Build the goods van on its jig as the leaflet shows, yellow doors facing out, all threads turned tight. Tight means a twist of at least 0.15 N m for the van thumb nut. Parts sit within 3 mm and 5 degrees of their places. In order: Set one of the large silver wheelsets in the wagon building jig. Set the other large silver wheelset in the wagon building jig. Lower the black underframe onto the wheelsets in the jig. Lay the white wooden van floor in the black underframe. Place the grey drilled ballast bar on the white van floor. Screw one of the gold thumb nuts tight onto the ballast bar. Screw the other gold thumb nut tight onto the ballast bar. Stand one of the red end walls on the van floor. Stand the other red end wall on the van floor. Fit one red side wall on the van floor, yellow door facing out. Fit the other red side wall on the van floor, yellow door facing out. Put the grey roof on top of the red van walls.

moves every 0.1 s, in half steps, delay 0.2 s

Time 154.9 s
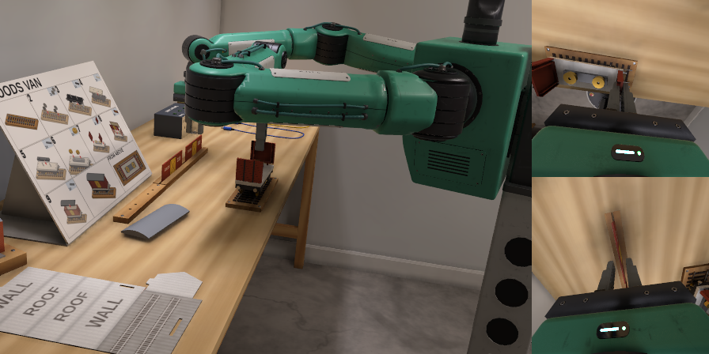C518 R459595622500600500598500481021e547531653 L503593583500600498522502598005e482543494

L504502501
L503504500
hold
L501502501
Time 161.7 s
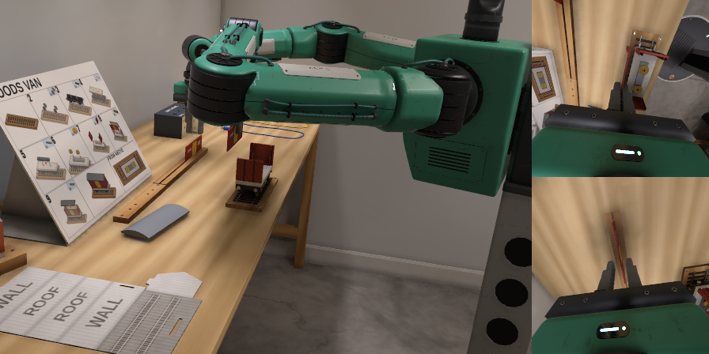C518 R459595622500600500598500481021e547531653 L493578569499600499598501480002e486536477

L551510488
L527516495499500499500
L510514498
L504510501
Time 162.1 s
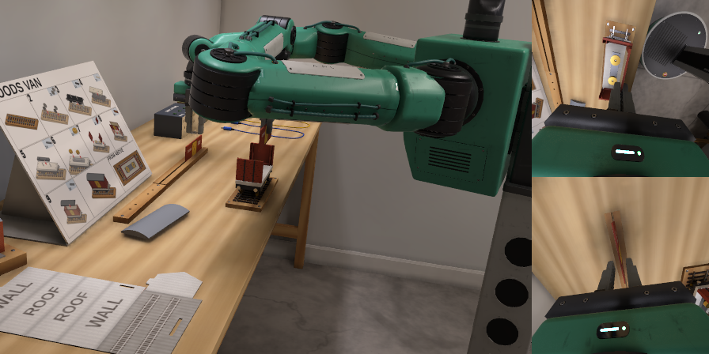C518 R459595622500600500598500481021e547531653 L507578564499600499598500480002e486537476

L503506500
hold
hold
L504498501
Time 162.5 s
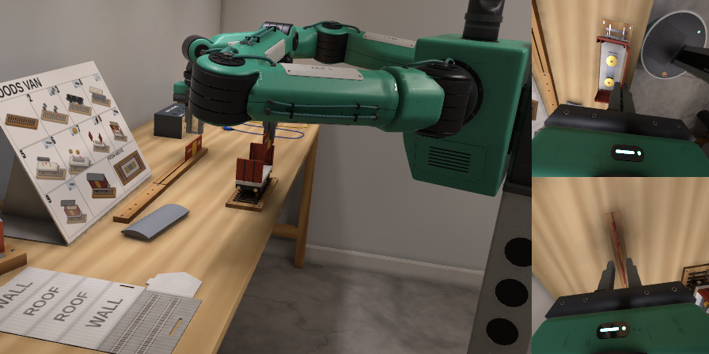C518 R459595622500600500598500481021e547531653 L507580564500600499598500480002e486538475

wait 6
L503500500
L501504501
L501504501
hold
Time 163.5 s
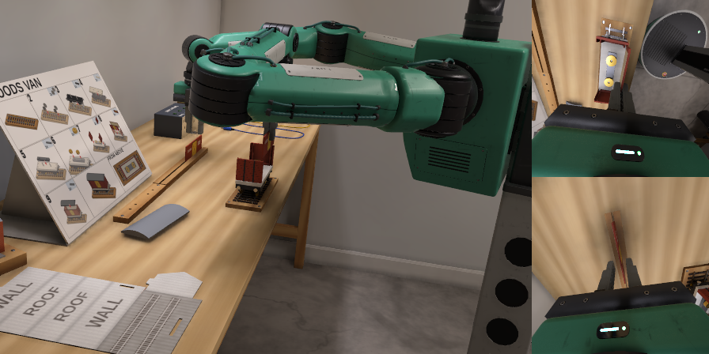C518 R459595622500600500598500481021e547531653 L507581564500600499598500480002e486538475

L503500500
L503502500
L503504500
L504504501
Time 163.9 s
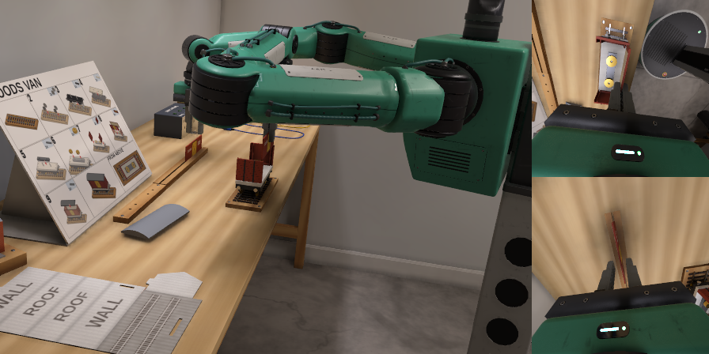C518 R459595622500600500598500481021e547531653 L507582564500600499598500480002e486538475

L504504501
L501506501
L501510501
L503510500
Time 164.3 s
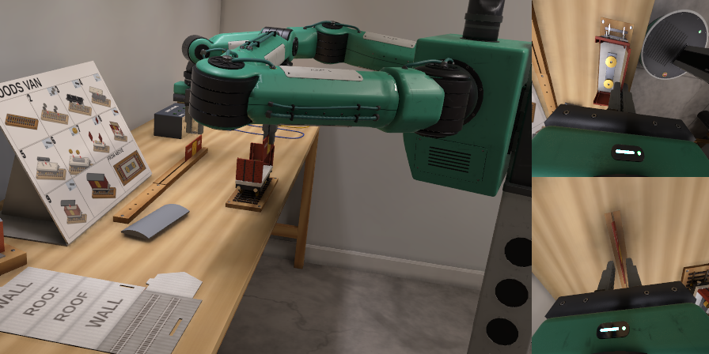C518 R459595622500600500598500481021e547531653 L507583564500600499598500480002e486539475

L504510501
L504508501
L503508500
L501508501
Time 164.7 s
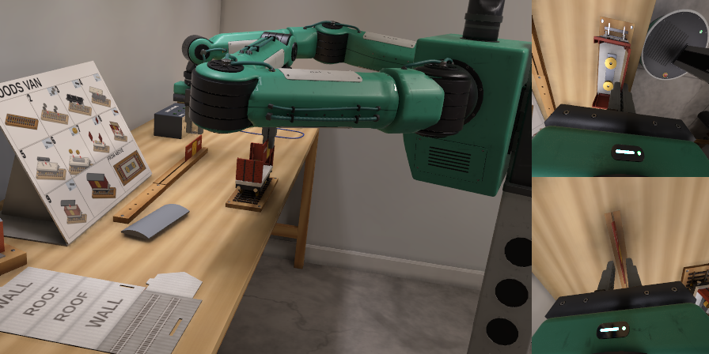C518 R459595622500600500598500481021e547531653 L507586564500600498598500480002e486540475

L501510501
L503510500
L503508500
L504508501
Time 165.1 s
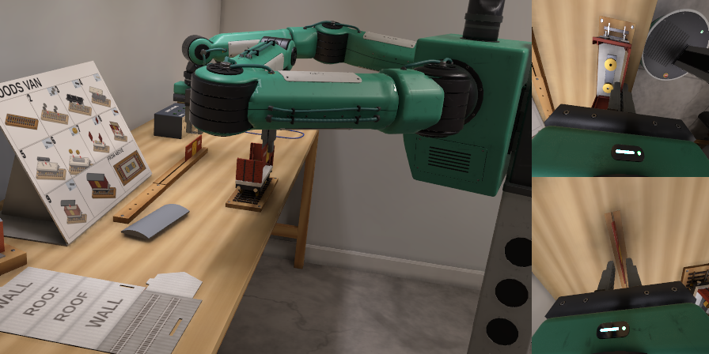C518 R459595622500600500598500481021e547531653 L507589564500600498598500480002e486542475

L504510501
L501510501
L501508501
L503508500
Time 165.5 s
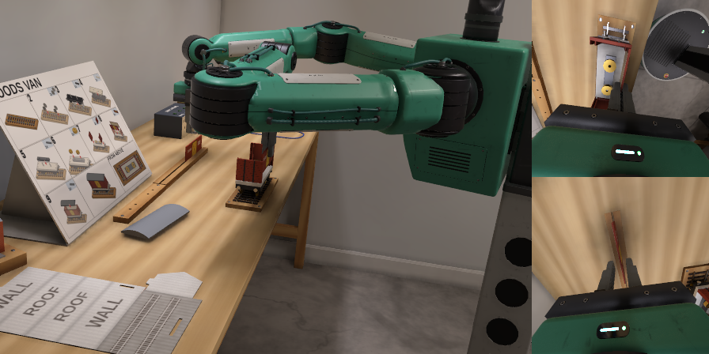C518 R459595622500600500598500481021e547531653 L507591564500600499598500480002e486543475

L504510501
L503510500
L503508500
L503506500e500498497
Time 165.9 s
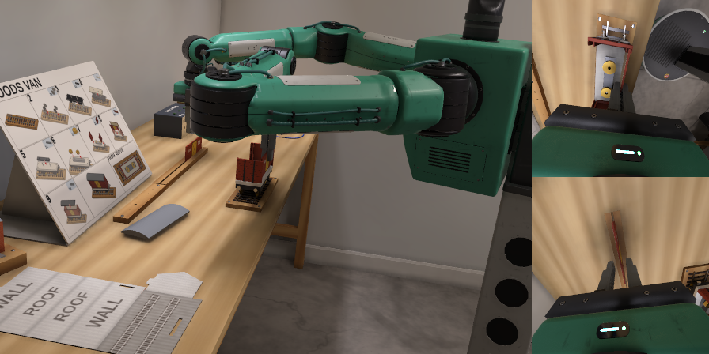C518 R459595622500600500598500481021e547531653 L507594564500600499598500480002e486544475

hold
L501498501
hold
hold
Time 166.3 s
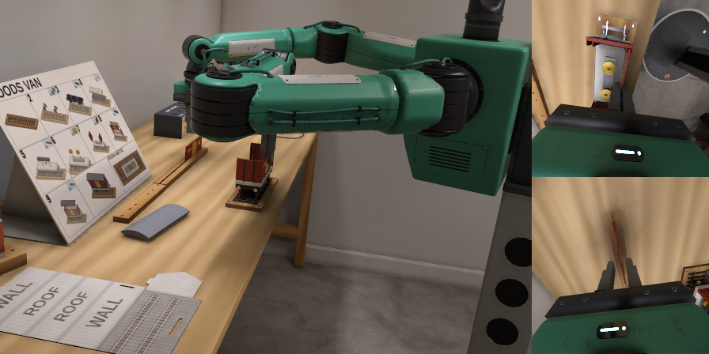C518 R459595622500600500598500481021e547531653 L507594564500600499598500480002e487544474

L504498501
hold
hold
L503498500500500500513
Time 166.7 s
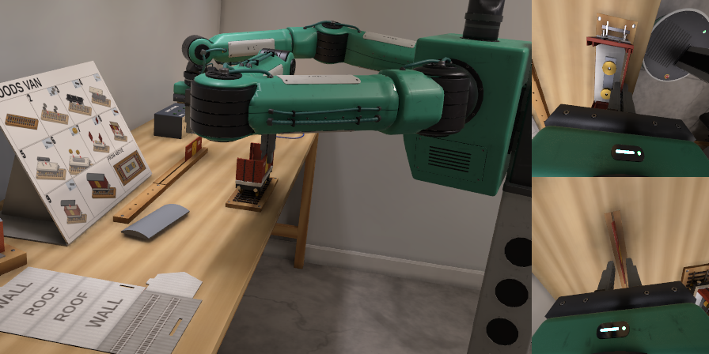C518 R459595622500600500598500481021e547531653 L507594564500600499598500480002e486544475

hold
hold
hold
R504504501 L501486501
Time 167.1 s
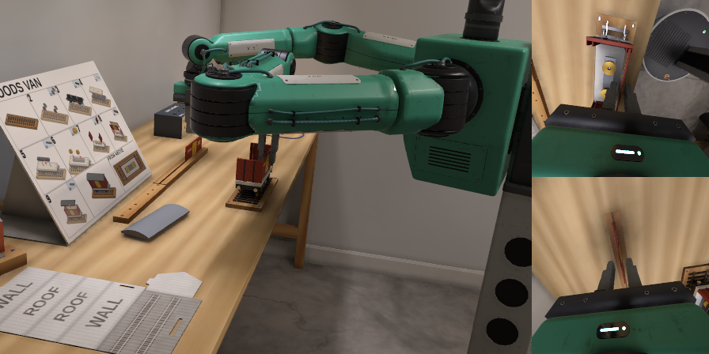C518 R459595622500600500598500481021e547531653 L507594564500600499598500480015e487544475

R503514500500498500500 L503460500
R503526500 L488446486
R503538500499498501500 L458452457500504500500
R503538500 L433472431500506500500
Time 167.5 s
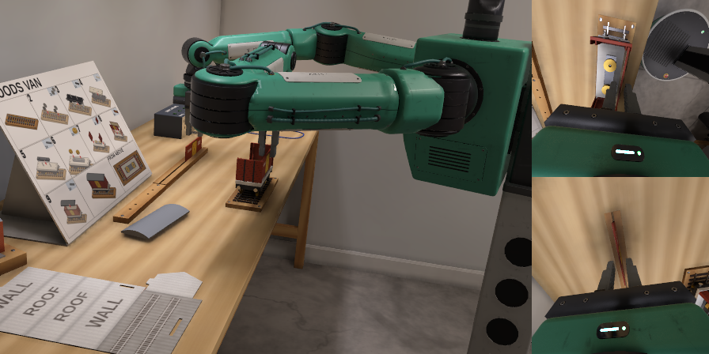C518 R459599622500600500598500482021e547532653 L506587563500600499598500480015e487541473

R503528500 L423494418500506500500
R503516500 L423508418500508500500
L422512420499508501500
R503498503500500500479 L420514421499508501540
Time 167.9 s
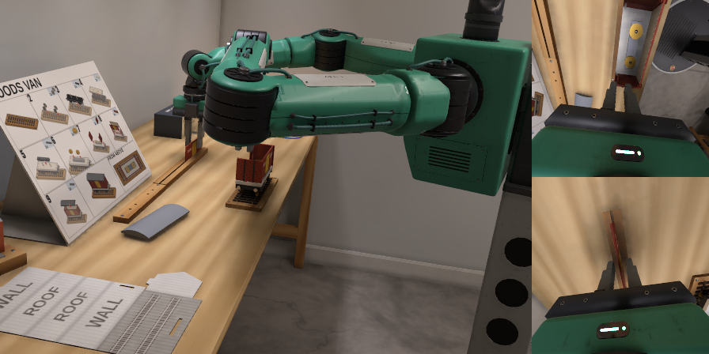C518 R458606622500600499599500483021e546536653 L489585546501600499597499475015e496541454

R504498501 L422514420501508501540
L422514420501508501540
L422514420499506501500
L426524424499506501500
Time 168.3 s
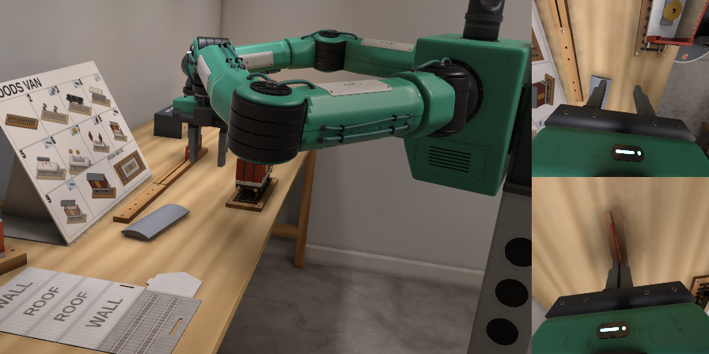C518 R458606622500600499598500483002e546536653 L471589528501600500595499469069e506542442

L436538433499506501500
L452548449499506501500e508504491
L472550471e504504496
L487540488500502503500e500506500
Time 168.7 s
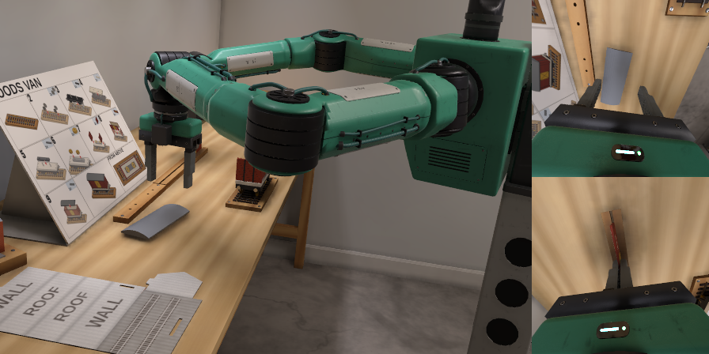C518 R458606622500600499598500483002e546536653 L458596514501600499594498465069e510543437

L497526497
L501512501
L503506503
L503502500
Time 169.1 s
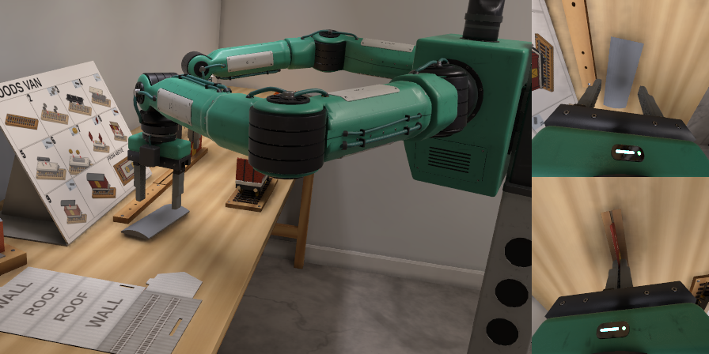C518 R458606622500600499598500483002e546536653 L455604511501600499593499463069e511544436

L503500500
hold
hold
R503466500500496500500
R507436496500488500500
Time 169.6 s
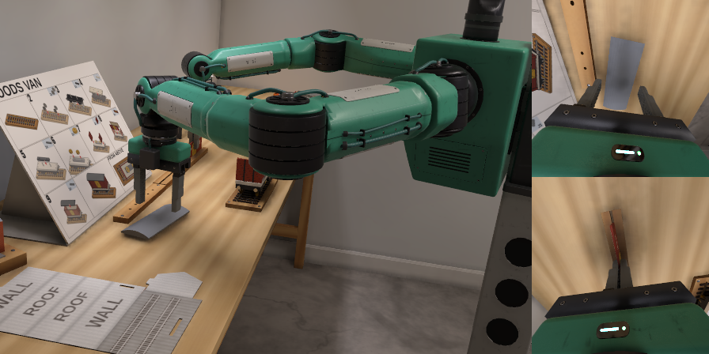C518 R458606622500600499598500483002e546536653 L455605511500600499593499464069e511545436

R518430478500458500500
R529440461500430500500
R536454451500418500500
R537466447500416500500
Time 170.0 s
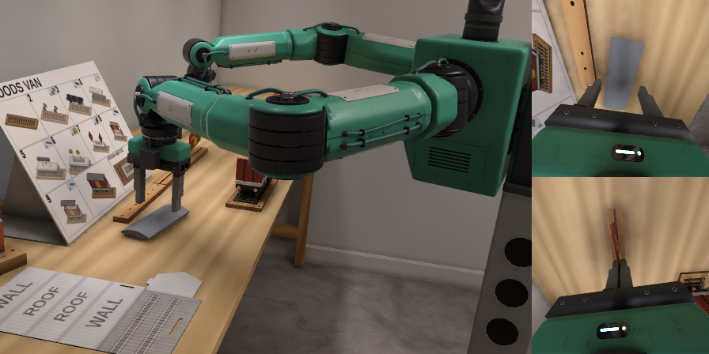C518 R460596620500600500600500498002e547531654 L455605511500600499593499464069e511545436

R537474447500416500500
R536478448500416500500
R536480451499416499500
R534482453499416499500
